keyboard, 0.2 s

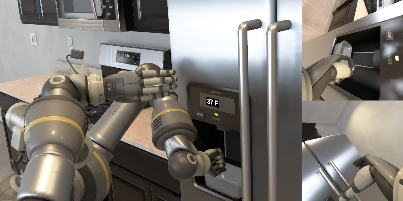R -8 204 904, 72 13 68, 69 -17 -70, 81, tips 13 -10 103, 18 89 104, 3 90 105, -11 90 102, -24 88 86. L 179 493 1148, 91 -16 39, 16 -72 -68, 0, tips 27 -66 79, 24 -93 102, 4 -34 53, -8 -32 50, -18 -32 46. Camera 1693, -2 27 96, 100 8 0

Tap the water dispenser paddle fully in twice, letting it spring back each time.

L> d17 f8 w15 q1 l1
